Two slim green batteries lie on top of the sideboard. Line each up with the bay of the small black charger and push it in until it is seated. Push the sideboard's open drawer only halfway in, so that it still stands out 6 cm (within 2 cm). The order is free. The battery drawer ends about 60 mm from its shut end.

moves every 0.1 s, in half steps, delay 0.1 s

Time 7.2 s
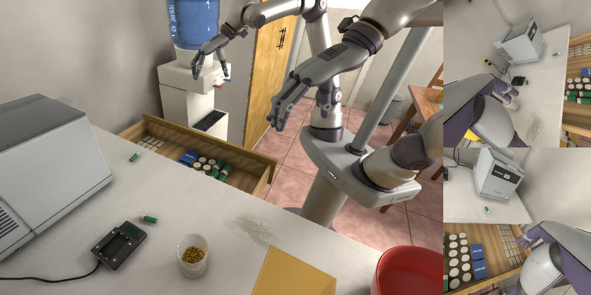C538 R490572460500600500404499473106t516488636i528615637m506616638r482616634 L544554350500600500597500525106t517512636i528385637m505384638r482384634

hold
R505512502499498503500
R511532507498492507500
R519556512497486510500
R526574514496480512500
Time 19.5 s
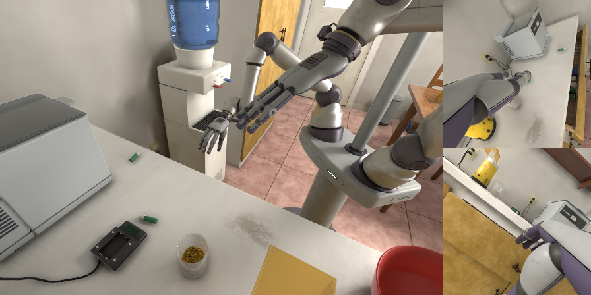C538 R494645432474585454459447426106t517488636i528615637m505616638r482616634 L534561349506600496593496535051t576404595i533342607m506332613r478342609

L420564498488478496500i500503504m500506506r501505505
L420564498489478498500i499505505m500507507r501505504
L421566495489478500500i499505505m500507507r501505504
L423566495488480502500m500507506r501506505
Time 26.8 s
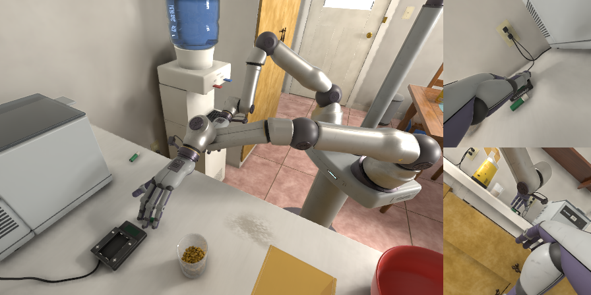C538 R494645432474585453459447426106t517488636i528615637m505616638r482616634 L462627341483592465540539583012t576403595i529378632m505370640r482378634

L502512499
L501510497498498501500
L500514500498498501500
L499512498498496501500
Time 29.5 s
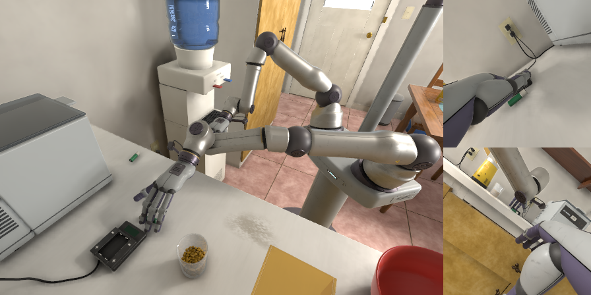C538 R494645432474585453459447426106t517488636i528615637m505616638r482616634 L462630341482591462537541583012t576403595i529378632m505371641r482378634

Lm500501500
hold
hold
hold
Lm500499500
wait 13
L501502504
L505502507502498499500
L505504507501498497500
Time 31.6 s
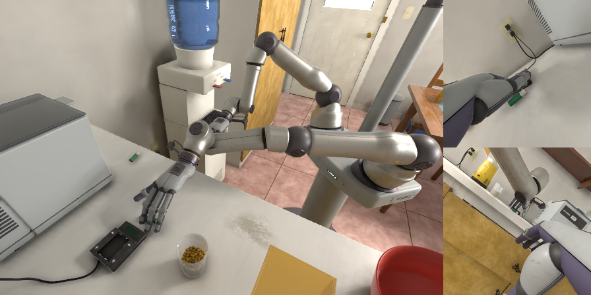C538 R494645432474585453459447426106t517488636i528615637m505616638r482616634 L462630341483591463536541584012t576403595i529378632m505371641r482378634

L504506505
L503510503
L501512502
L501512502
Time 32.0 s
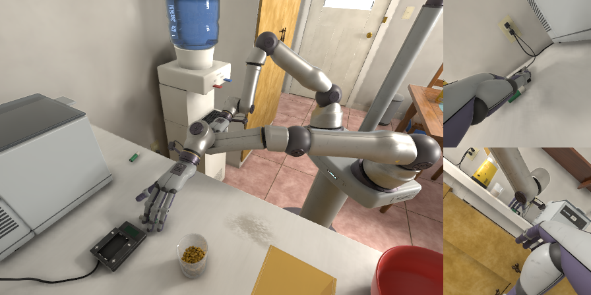C538 R494645432474585453459447426106t517488636i528615637m505616638r482616634 L463632342484591463536541584012t576403595i529378632m505371641r482378634

L501512502
L500498500m500502500
hold
Lm500503501
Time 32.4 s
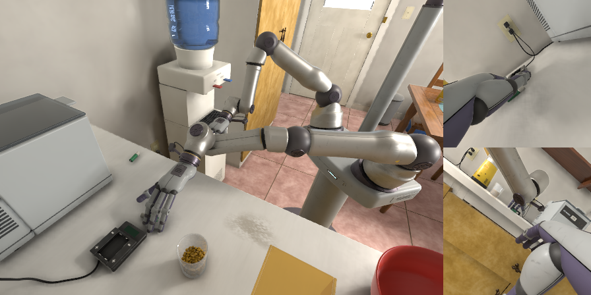C538 R494645432474585453459447426106t517488636i528615637m505616638r482616634 L463632342484591462536541584013t576403595i529378632m505370640r482378634

hold
hold
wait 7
L504500505502498499500
L506496511504498499500
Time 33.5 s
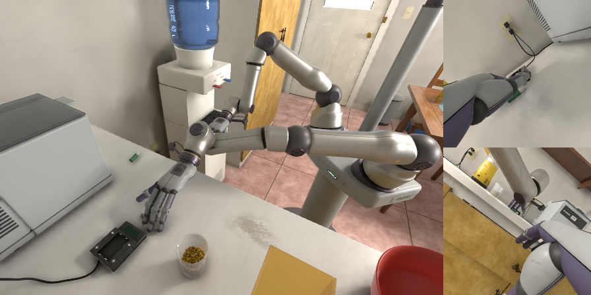C538 R494645432474585453459447426106t517488636i528615637m505616638r482616634 L463632343484591463536540584012t576403595i529378632m506370640r482378634

L507496512504498499500
L509498512504500499500
L511498511504500499500
L513498512504500499500
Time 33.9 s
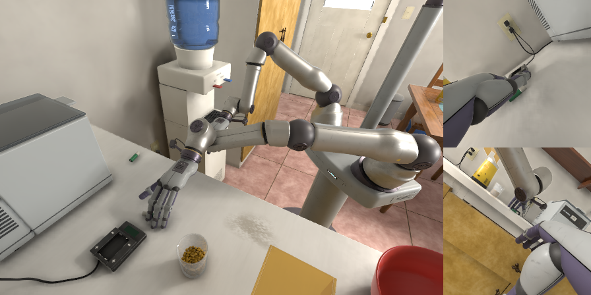C538 R495645432474585453459447426106t517488636i528615637m505616638r482616634 L465631345485592465535538585012t576403595i529378632m505371641r482378634

L513498517506500498500m500499500
L515496518506500498500
L515496518506500498500
L517498517m500501500
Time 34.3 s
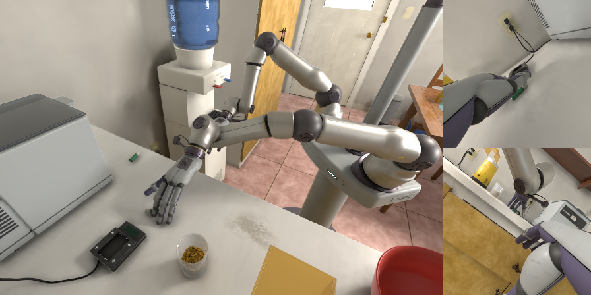C538 R494645432474585453459447426106t517488636i528615637m505616638r482616634 L468631349486594468536535587013t576403595i529378632m506370640r482378634

L511498511
L503498503502500499500
hold
hold
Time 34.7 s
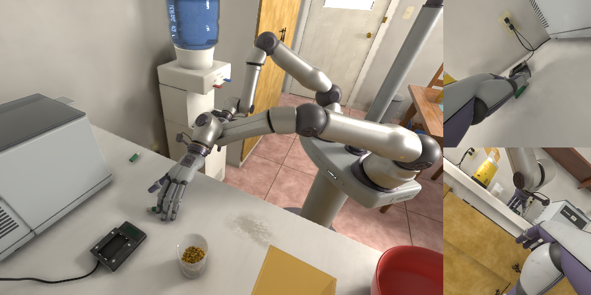C538 R494645432474585453459447426106t517488636i528615637m505616638r482616634 L470630351487594469536533587012t576403595i529378632m505371640r482378634

hold
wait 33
L503500503501504497500
L507498506505508496500
L505496509506508498500
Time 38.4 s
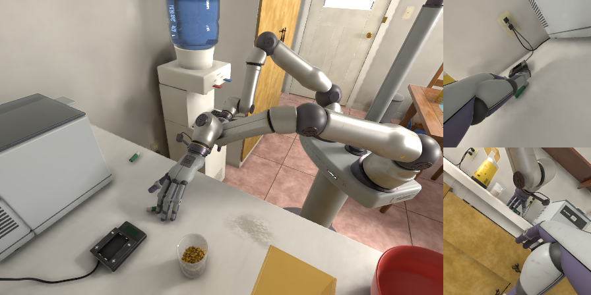C538 R494645432474585453459447426106t517488636i528615637m505616638r482616634 L470630351487595470538532586012t576403595i529378632m505370640r482378634

L506496511506508498500
L504496511506510498500
L504496511506510498500
L502498510506508498500
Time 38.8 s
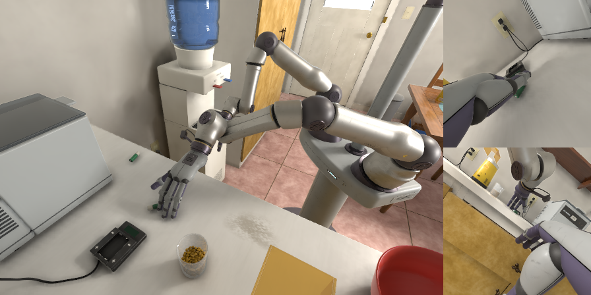C538 R494645432474585453459447426106t517488636i528615637m505616638r482616634 L471629354487596475545528585012t576403595i529378632m505370640r482378634

L500496511503508497500
L500498511503510497500
L497498510504510499500
L496498508504510499500
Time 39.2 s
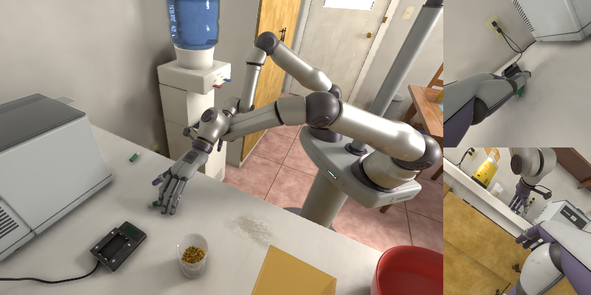C538 R494645432474585453459447426106t517488636i528615637m506616638r482616634 L471629356487597478551525582012t576403595i529378632m506370640r482378634

L496498508502508499500
L497500503502506499500
hold
L500500500500500500500
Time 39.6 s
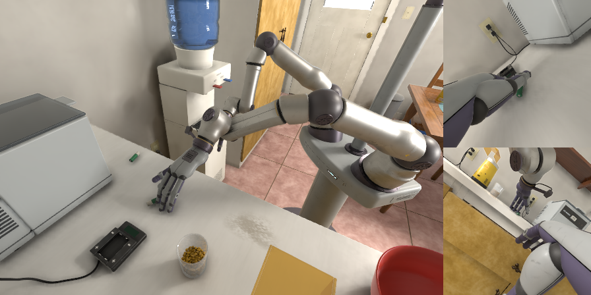C538 R494645432474585453459447426106t517488636i528615637m506616638r482616634 L471629357486597480555524580012t576403595i529378632m505370640r482378634

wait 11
Lm500501500
hold
hold
hold
hold
hold
hold
hold
Lm500500501
hold
hold
hold
Lm500501500
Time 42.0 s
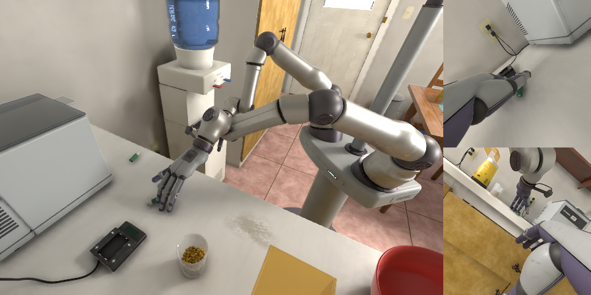C538 R494645432474585453459447426106t517488636i528615637m505616638r482616634 L471628358486597480555524580012t576403595i529378632m505371640r482378634

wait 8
Lm500500499
hold
hold
L504498500502502499500
L510496503505504496500m500500501
L508496505505506496500
L504496509
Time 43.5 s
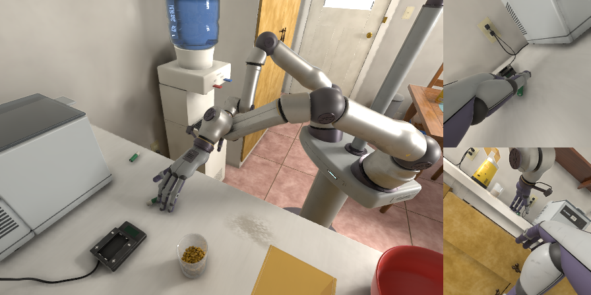C538 R494645432474585453459447426106t517488636i528615637m505616638r482616634 L472628358488598483557521579013t576403595i529378632m505370640r482378634

L499500513498502501500
L494500519
L493498515498500501500
L495492510
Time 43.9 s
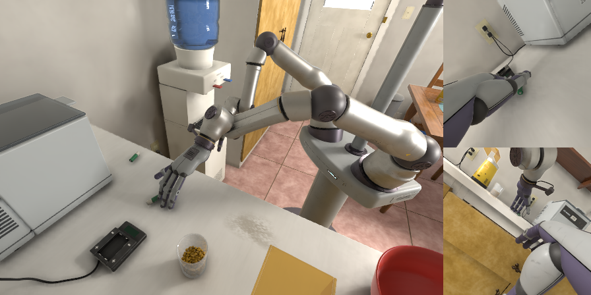C538 R494645432474585453459447426106t517488636i528615637m506616638r482616634 L471628361487598482558522578012t576403595i529378632m506371641r482378634

L501478502
L505468496502500499500
L504472492
L501482491500502500500
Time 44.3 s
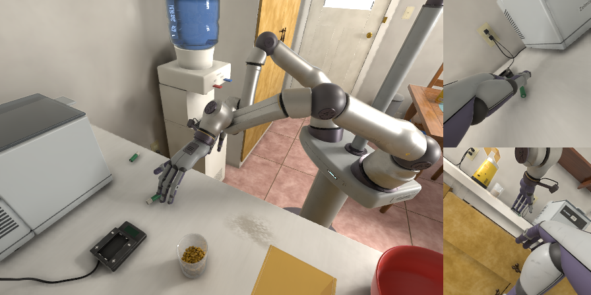C538 R494645432474585453459447426106t517488636i528615637m506616638r482616634 L472623361487598483558522578012t576403595i529378632m505371641r482378634

L492492479499504503500
L483498466497506503500
L471500447495510504500
L464498432495512504500
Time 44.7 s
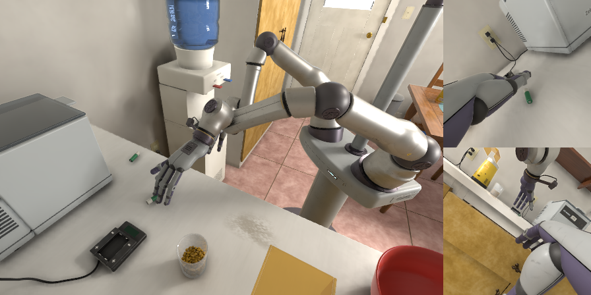C538 R494645432474585453459447426106t517488636i528615637m505616638r482616634 L469621356485597481561524576012t576403595i529378632m505371641r482378634

L460498423493512505500
L461498429494514507500
L469500441496512506500
L478498457496508506500
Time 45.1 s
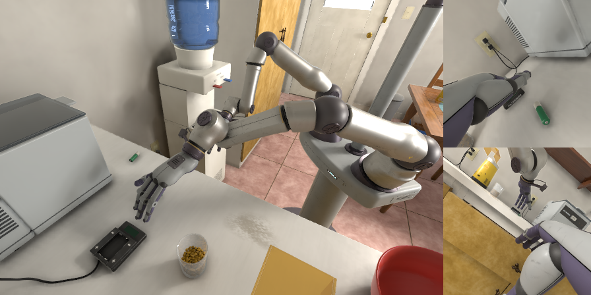C538 R494645432474585453459447426106t517488636i528615637m506616638r482616634 L461621340480596479567529568012t576403595i529378632m506371641r482378634

L488498479
hold
L500500500500500500500
hold
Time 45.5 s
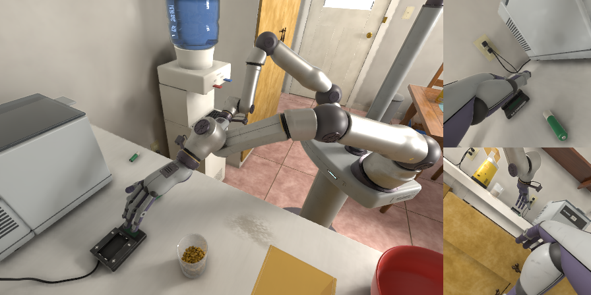C538 R494645432474585453459447426106t517488636i528615637m505616638r482616634 L458621336478595479568531566012t576403595i529378632m506371641r482378634

hold
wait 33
L499514496
L500528494500502500500
L500532494
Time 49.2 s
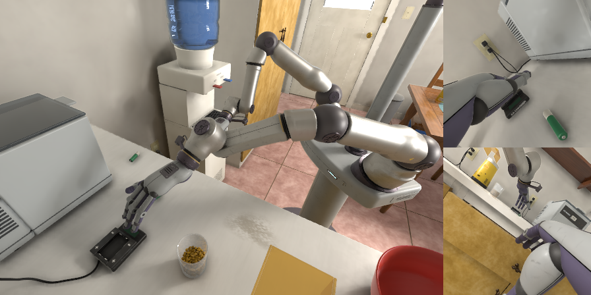C538 R494645432474585453459447426106t517488636i528615637m505616638r482616634 L458623335478595479568531566012t576403595i529378632m505371641r482378634

L500526496502502499500
L506518500m500501500
L514512503503498497500
L527506509506494493500m500507503
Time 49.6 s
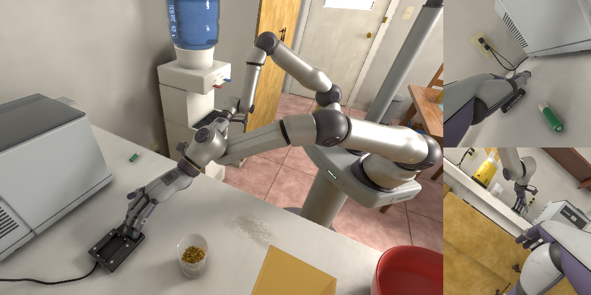C538 R494645432474585453459447426106t517488636i528615637m505616638r482616634 L459626335477595479569531565016t576403595i529378632m506364638r482378634

L536502516509492490500m500510504
L532496516508492493500m500506502
L524496512506494493500m500506502
L513490506
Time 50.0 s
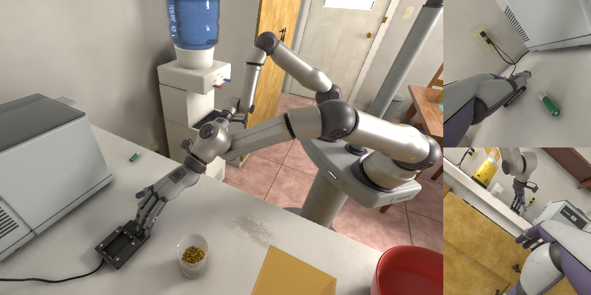C538 R494645432474585453459447426106t517488636i528615637m506616638r482616634 L465626338482597482567526570013t576403595i529378632m506369640r482378634

L505482502m500505502
L500466500m500504501
L500450500m500499500
L500452500
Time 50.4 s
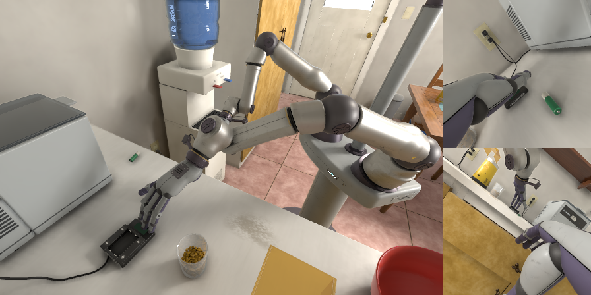C538 R494645432474585453459447426106t517488636i528615637m506616638r482616634 L466620339484597483567524571011t576403595i529378632m505374641r482378634

L500462500m500497499
L500480500
hold
L500500500
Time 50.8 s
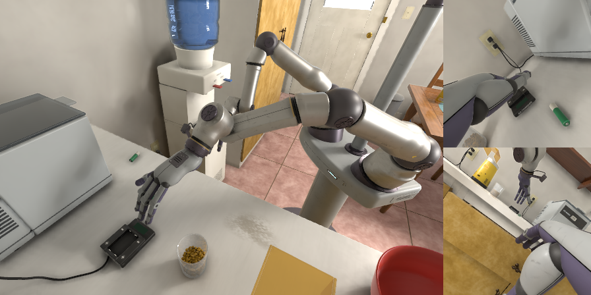C538 R494645432474585453459447426106t517488636i528615637m506616638r482616634 L466614339484597483567524571012t576403595i529378632m506371640r482378634

hold
hold
hold
hold
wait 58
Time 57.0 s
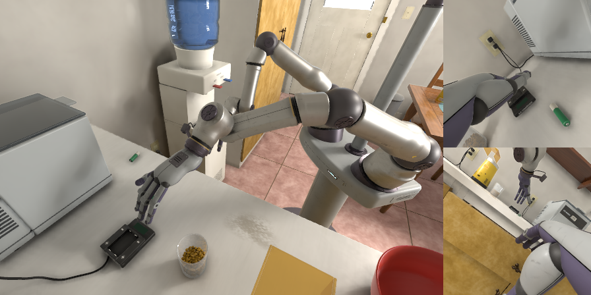C538 R494645432474585453459447426106t517488636i528615637m506616638r482616634 L466614339484597483567524571012t576403595i529378632m505371640r482378634

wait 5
L499502498
L497514497500502500500
L495526493500506500500
L495532493500508500500
L495532493500508500500
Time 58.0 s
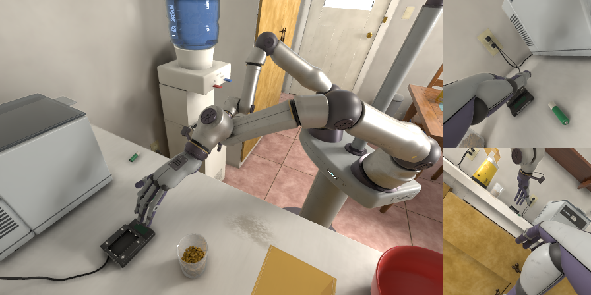C538 R494645432474585453459447426106t517488636i528615637m506616638r482616634 L466617338483597483569524569012t576403595i529378632m505371640r482378634

L493534494500508500500
L493532494500508500500
L496528495500506500500
L500520496502504499500
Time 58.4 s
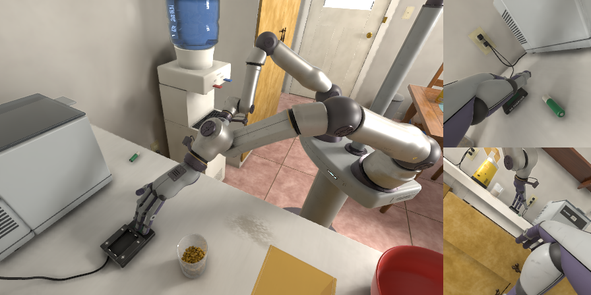C538 R495645432474585453459447426106t517488636i528615637m505616638r482616634 L464624336482597484572524565013t576403595i529378632m505369640r482378634

L506518500
L514512503505498496500m500506503
L518510504506496493500m500509504
L517500506506496493500m500506502
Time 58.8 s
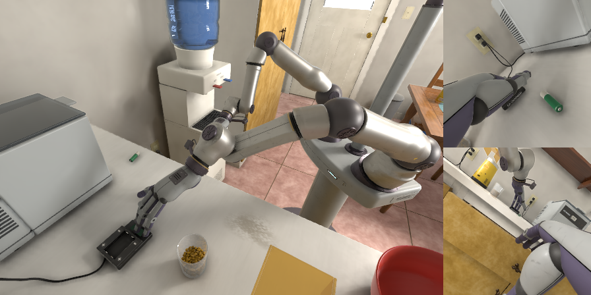C538 R494645432474585453459447426106t517488636i528615637m505616638r482616634 L466626337483597484573523565014t576403595i529378632m505367639r482378634

L517500506m500506502
L517500506505498496500m500507503
L512502504505498496500m500507503
Lm500508503
